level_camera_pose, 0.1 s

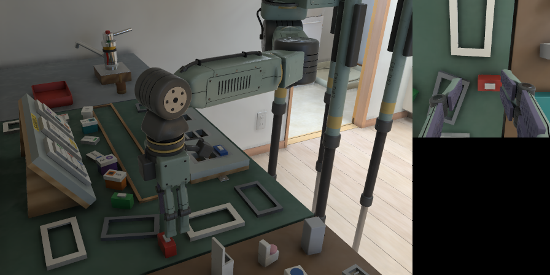R -68 474 586, 0 100 2, 44 2 -90, 56. Base. Camera 540, 0 47 88, 100 0 0
R483618397500600502544502410056 B500500500

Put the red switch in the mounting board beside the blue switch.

R481619391500600500544500410056
